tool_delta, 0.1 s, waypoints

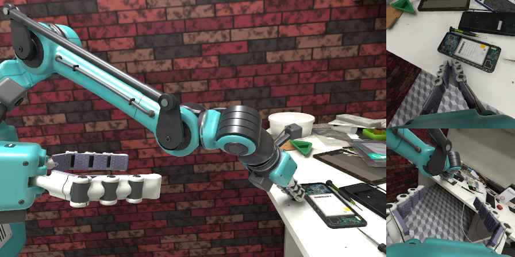R -77 134 278, 84 29 46, 51 -14 -85, 116. L 206 305 478, 55 73 40, 60 0 -80, 7. Camera 332, -2 28 96, 100 7 0

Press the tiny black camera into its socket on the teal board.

R500499500500500500500 L498499502503500497497
